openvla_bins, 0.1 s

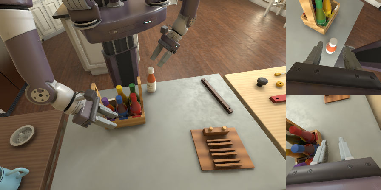R -108 89 492, 69 46 56, 4 75 -66, 32. L 69 -170 694, -55 74 39, -46 -65 60, 56. Base. Camera 614, -7 -65 -75

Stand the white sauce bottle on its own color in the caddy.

128 128 128 128 128 128 87 126 130 130 128 128 128 152 128 128 128
